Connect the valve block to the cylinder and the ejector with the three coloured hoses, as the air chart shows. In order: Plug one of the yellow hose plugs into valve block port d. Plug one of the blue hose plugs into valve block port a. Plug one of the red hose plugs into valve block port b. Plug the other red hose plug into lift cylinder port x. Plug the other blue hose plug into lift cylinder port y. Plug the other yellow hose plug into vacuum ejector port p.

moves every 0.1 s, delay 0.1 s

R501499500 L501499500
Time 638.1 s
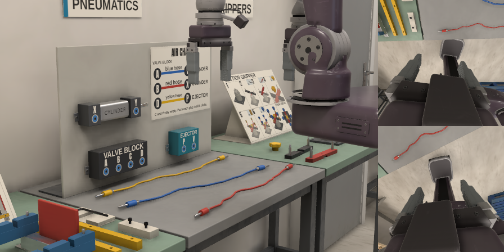C511 R575545629499600500575500567094e627444615 L513543589500600500575500567094e558444558

B504498505
B515493519
B530488537
B542483553
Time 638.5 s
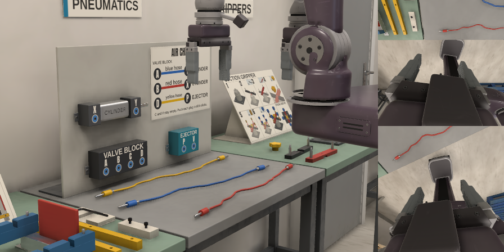C511 R570544631499600501571500570094e622444622 L511543587499600500571500570094e557444561

B550480562
B552480564
R500500500 B548481560
B538485549
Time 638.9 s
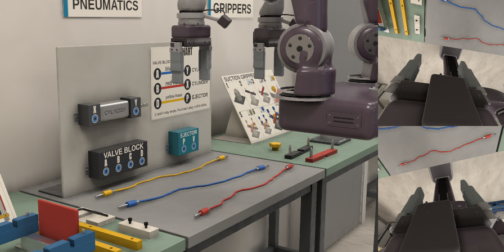C511 R552545644499600500559501581094e608444639 L500543592500600499559501581094e552444569

B525490532
B511496514
hold
hold
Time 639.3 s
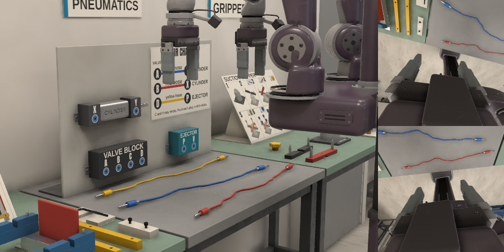C511 R544545647499600500552500585094e598443649 L496543591500600499552500585094e549443574

hold
hold
hold
hold
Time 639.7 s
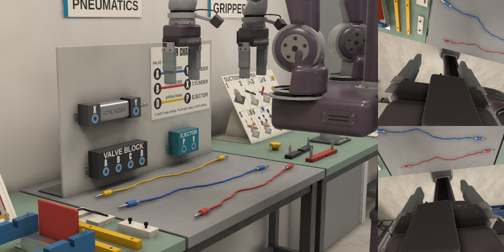C511 R544545647499600500552500585094e597444649 L496543591500600500552500585094e548444574

hold
hold
L499503504500497501482
L494509511501493501500
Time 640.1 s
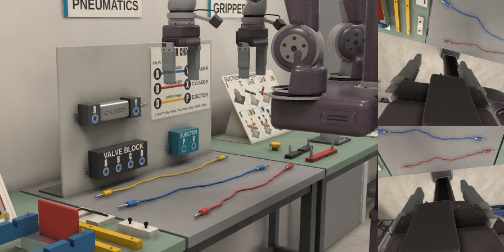C511 R544545647499600500552500585094e597444649 L496543591500600500552500585094e548444574

L487519517501489502500
L481529521501485502500
L476539525500480503500
L472546528500477503500
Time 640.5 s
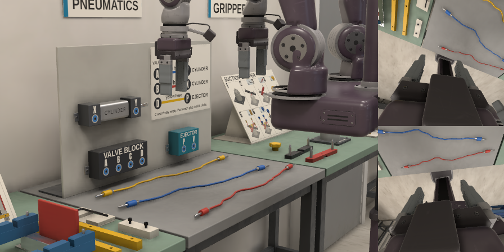C511 R544545647499600500552500585094e598444649 L489553598498600500536501593076e540446578

L471549528498476502500
L471549527497475501500
L471550527496475502500
L471550527496476503500
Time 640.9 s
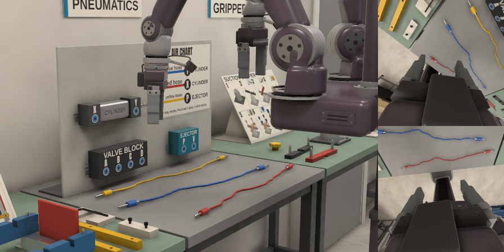C511 R544545647499600500552500585094e598444649 L477573609497600494501506600076e520459591

L471550526496476505500
L470550526497476507500
L469550526499476510500
L469549525500477513500
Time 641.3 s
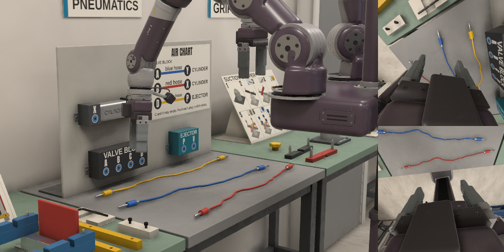C511 R544545647499600500552500585094e598444649 L464595620494599487466511593076e505480605

L473544522501479513500
L477537519502482512500
L482528514502487509500
L488520510501490506500
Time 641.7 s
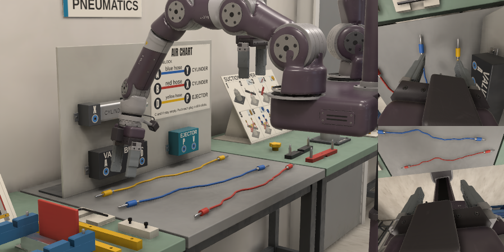C511 R544545647499600500552500585094e598443649 L452614629483597483438502579076e500505614

L492512506500494504500
L496507503500497502500
L498502501
hold
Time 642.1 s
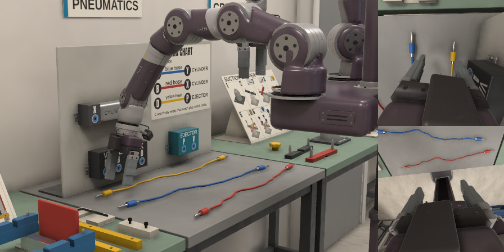C511 R544545647499600500552500585094e598443649 L450618631481597482433501575076e499510615

hold
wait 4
L502498500
hold
hold
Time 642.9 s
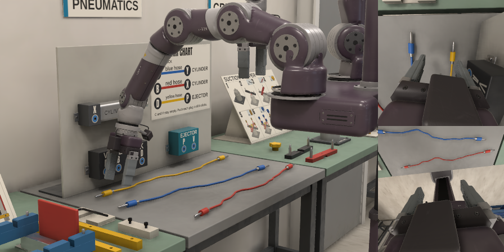C511 R544545647499600500552500585094e598444649 L449618631481597482434500575076e499510615

hold
L497502502500496500500
L495507505500492500500
L497515505500489500500
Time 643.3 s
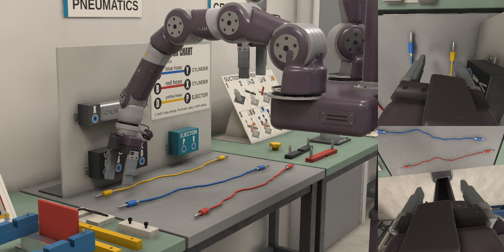C511 R544545647499600500552500585094e598444649 L448618632482597482431500572076e499513616

L499522503501487501500
L500520501501491501500
L500515500
L501508500
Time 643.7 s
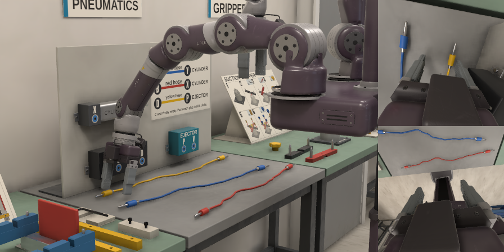C511 R544545647499600500552500585094e598444649 L448626633484597480421500562076e498522616

L501504500
hold
hold
hold
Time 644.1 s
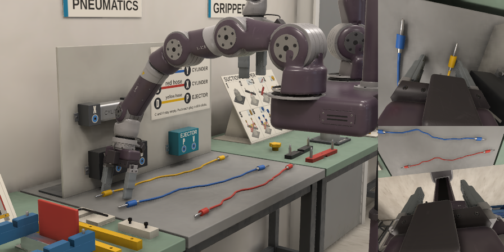C511 R544545647499600500552500585094e598443649 L448628633484597480421500562076e498525616

L501500499500500500460
L501499499500500500460
L500499500500500500460
L501499500500500500464
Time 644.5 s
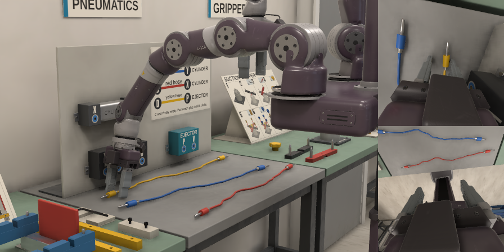C511 R544545647499600500552500585094e598444649 L448628633484597480421500562036e498525616

hold
hold
L501499499
hold
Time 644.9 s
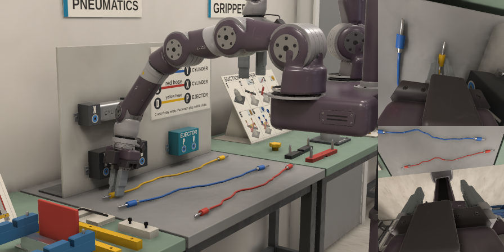C511 R544545647499600500552500585094e598444649 L448628633484597480421500562014e498525616

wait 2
L502492498
L504485498500501500500
L505479498500508500500
L506477498499516499500
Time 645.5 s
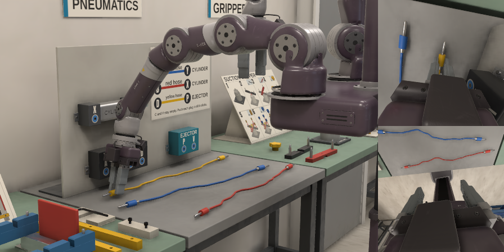C511 R544545647499600500552500585094e598444649 L448625633484597480422500562014e498521616

L507473498499524498500
L509472499499529496500
L511471499499531495500
L513473500498531495500
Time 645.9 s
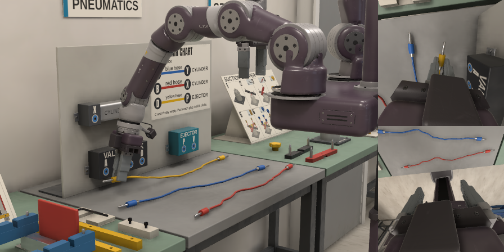C511 R544545647499600500552500585094e598444649 L451615632480597485445502584014e500507615

L515474502499531494500
L518476504499531493500
L521480508500530493500
L524486511500530493500
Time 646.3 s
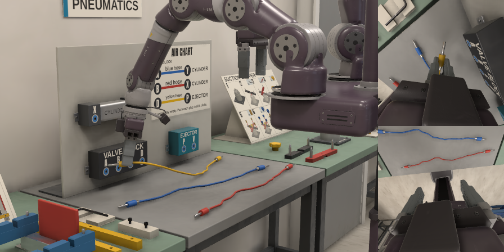C511 R544545647499600500552500585094e598444649 L457605633483598492487506599014e503494613

L525493515501531493500
L525500518502531493500
L522507520503531493500
L519513522504529495500
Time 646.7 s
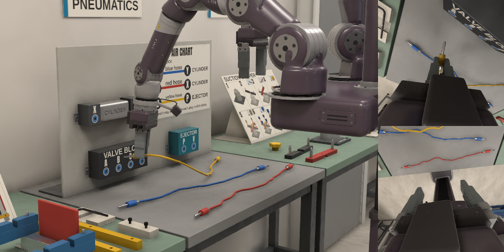C511 R544545647499600500552500585094e598444649 L466601639490600499532504595014e506489614

L513517526506520502500
L507519528507510508500
L501516525507504510500
L498512520507501509500
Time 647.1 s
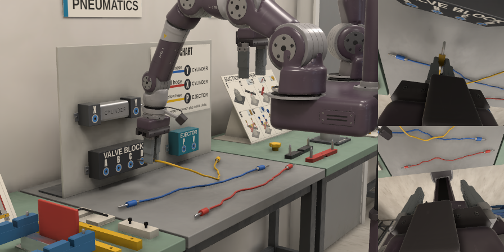C511 R544545647499600500552500585094e598444649 L471608650490599508558500581014e508494619

L497507513506500507500
L498503508
L499501504501500502500
hold
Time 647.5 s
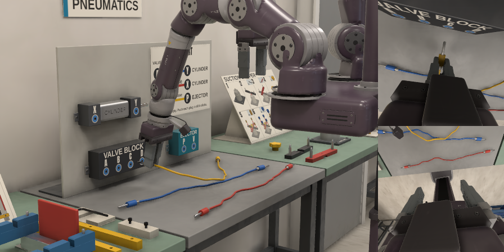C511 R544545647499600500552500585094e598444649 L470612656480597515559500581014e509498621

hold
hold
hold
L504500505
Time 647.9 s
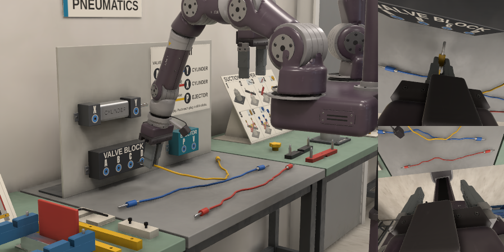C511 R544545647499600500552500585094e598444649 L470612656479597515559500581014e510498622

L508502512
L511503521
L511504526
L508503524501501500500
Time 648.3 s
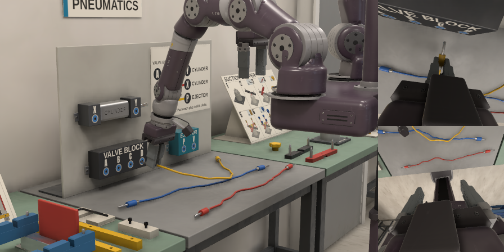C511 R544545647499600500552500585094e598444649 L472613661479597515559500581014e512500625

L503503518
L499501511
L498499505
L497499503
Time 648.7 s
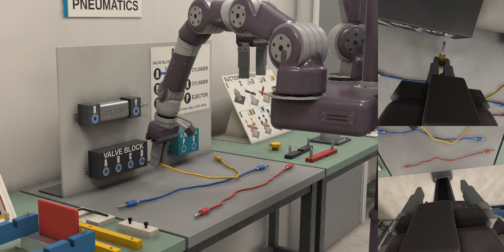C511 R544545647499600500552500585094e598444649 L473615670480597515560500580014e514504628

L495499503
L494499504
L494498505
hold
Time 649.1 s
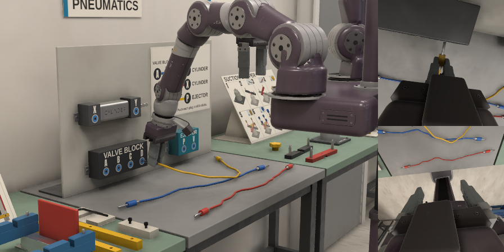C511 R544545647499600500552500585094e598444649 L472615671480597515560500580014e513506629

hold
hold
L500498500
hold
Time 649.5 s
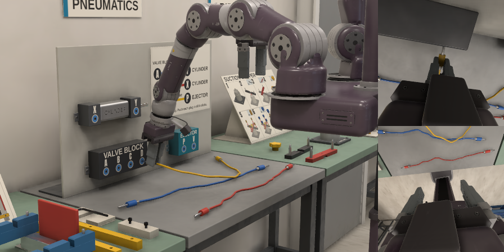C511 R544545647499600500552500585094e598444649 L470615672480597515560500580014e513507629

L500498500
L496498503
L492498506
L489498508
L488498510
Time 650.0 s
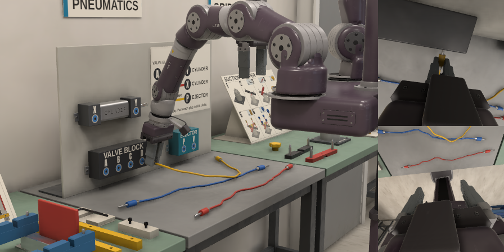C511 R544545647499600500552500585094e598444649 L469615673481597515560500580014e512510629

L488498509
L486499511
L486499511
L489498509
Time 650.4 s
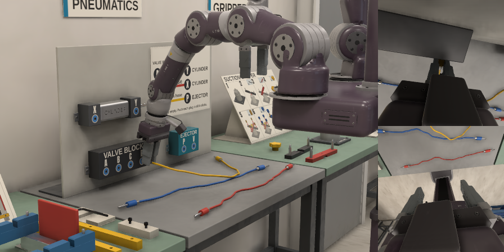C511 R545545646499600500552500585094e598444649 L466615675481597514559500580014e511513629

L490498508
hold
hold
hold
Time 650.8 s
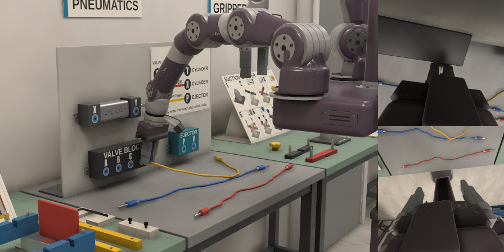C511 R545545646499600500552500585094e597444649 L466615675482597514559500580014e511514629

L495498505
L499498501
L501498499
L502498499
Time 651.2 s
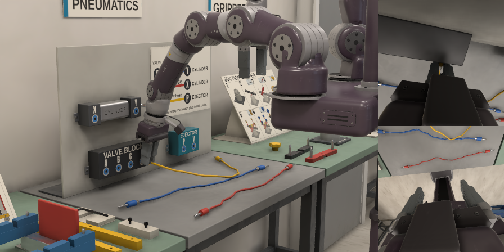C511 R544545647499600500552500585094e597444649 L466615675481597515559500580014e511512629

L503498499
hold
hold
hold
L502498499500500500525
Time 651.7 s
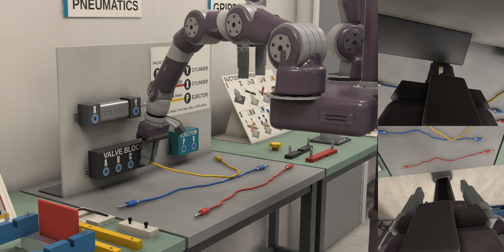C511 R544545647499600500552500585094e598443649 L466615675480597515559500580014e511511629

L501497499
hold
L501497499
L504494495
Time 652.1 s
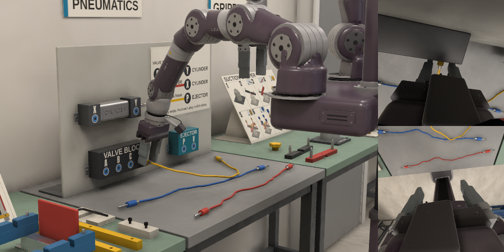C511 R544545647499600500552500585094e598443649 L466614675480597515559500581039e512511629

L508489490
L509484480499498499500
L509480470498493497500
L505481461496483495500
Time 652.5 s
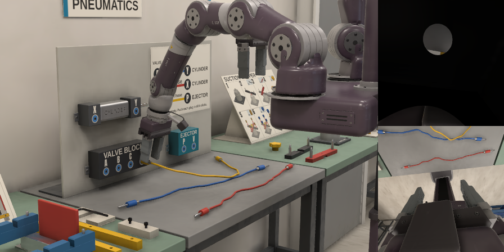C511 R544545647499600500552500585094e598444649 L468611671480597515558500581039e512504627

L502486454494474494500
L498492451492469494500
L496496450491467494500
L494499450491467496500
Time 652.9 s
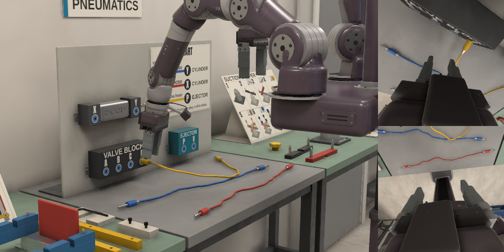C511 R544545647499600500552500585094e598444649 L470605654484599503530502595039e511494621

L493502450491467497500
L493506450491467498500
L492509451491468500500
L491513455493469504500
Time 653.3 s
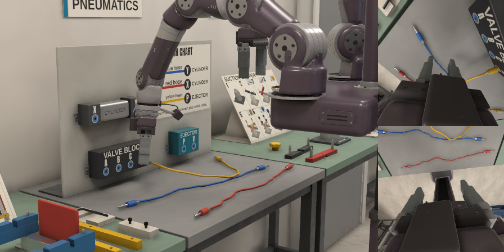C511 R544545647499600500552501585094e598444649 L467606634492599486483513598039e506494615

Re499501500 L490516460497470508500e486508489
L492518470501474511500
L493518479503480513500
L496515488504485511500
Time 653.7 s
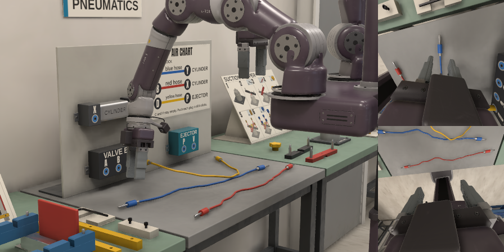C511 R544545647499600500552500585094e598444649 L463612617492597479444513582039e500497610

L498511494504490508500
L499507498503494506500
L500504499502496504500
hold
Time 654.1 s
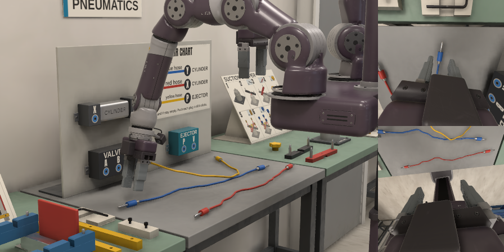C511 R544545647499600500552500585094e598444649 L461618614483597481430501572039e500500609

hold
hold
L502504500
L504509500
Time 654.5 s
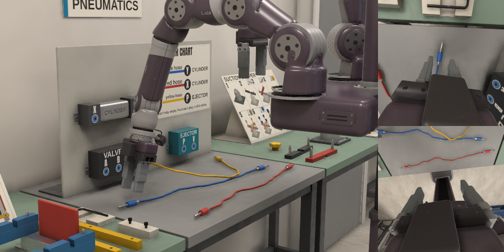C511 R544545647499600500552500585094e598444649 L461618614482597482429500570039e500500609

L504516500500499500500
L502519500500498500500
L501517500
L501512500
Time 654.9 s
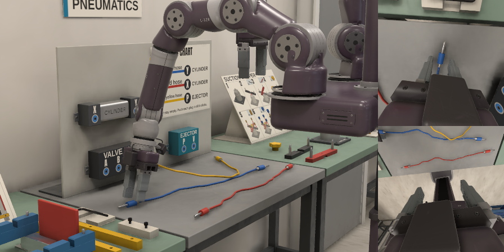C511 R544545647499600500552500585094e598444649 L462625614482597481428500569039e499506610

L501506500
L501503500
hold
hold
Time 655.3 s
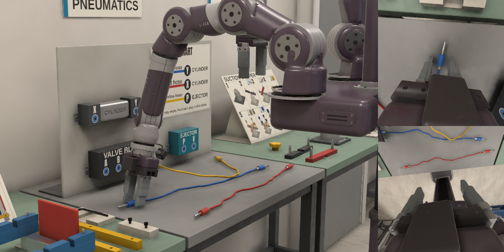C511 R544545647499600500552500585094e598444649 L462628614482597481428500569039e499510610

hold
L501500499500500500461
L500499499
hold
hold
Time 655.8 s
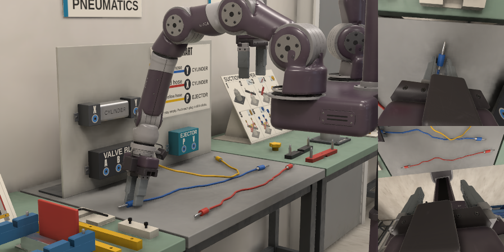C511 R544545647499600500552500585094e598444649 L462628614482597481428500569015e498510610

hold
L502496499498500497500
L502492499496501493500
L503488499494505489500
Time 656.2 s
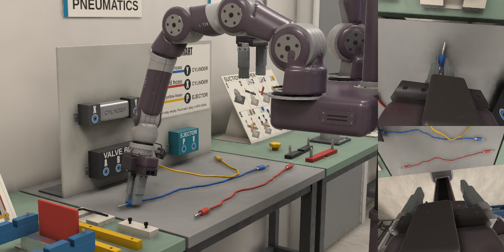C511 R544545647499600500552500585094e598444649 L462627614485597480428503569014e498509610

L504485499493510487500
L504481502495518486500
L503479504498524487500
L501479508502528490500
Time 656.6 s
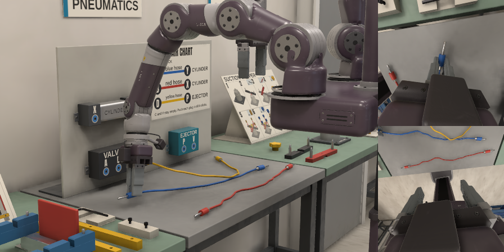C511 R544545647499600500552500585094e598444649 L463621614498596474445521581014e497507610

L499480512505530493500
L498483517507531495500
L497487521508531496500
L494493524508531497500
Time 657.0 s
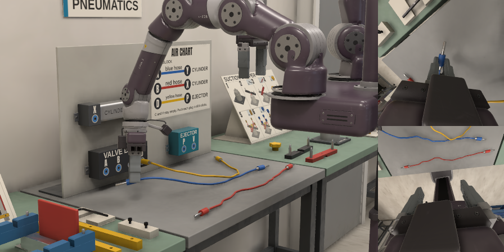C511 R544545647499600500552500585094e598444649 L462613621497599483492516598014e499500610

L492498525509531498500
L489502524510531502500
L487503522512530506500
L488502519511526508500
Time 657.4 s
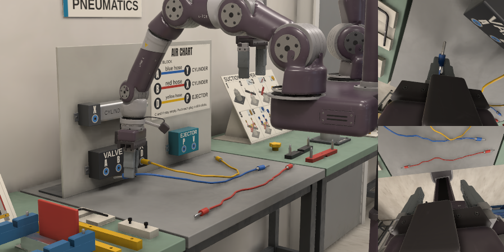C511 R544545647499600500552500585094e598444649 L458613630493600496531506595014e498500611

L489500514510521509500
L491499510507516508500
L493499507505511507500
L495500505503506505500
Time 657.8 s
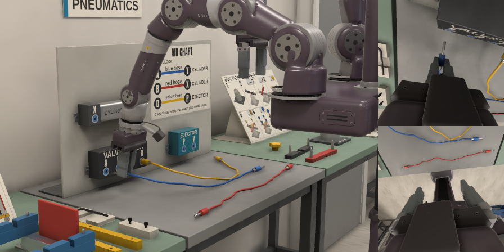C511 R544545647499600500552500585094e598444649 L453614636482598513557500582014e498500609

L497500503502503503500
L499499501
hold
hold
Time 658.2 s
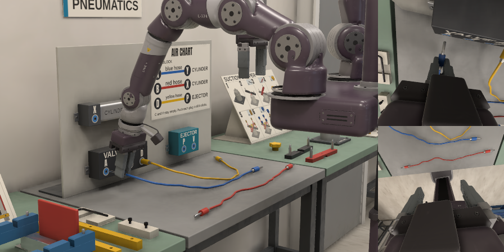C511 R544545647499600500552500585094e598444649 L452614637480597515559500580014e498501609

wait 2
L498500502
L496501504
L496501503
L497500502501499501500
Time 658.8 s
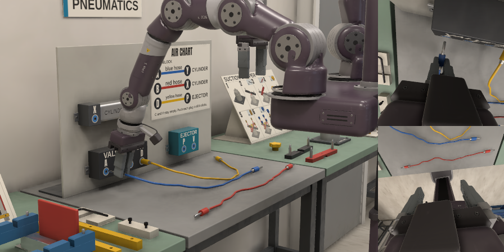C511 R544545647499600500552500585094e598444649 L451614638480597515559500580014e497502609

L497499503
L496499504500500500500
L495499504
L494499504
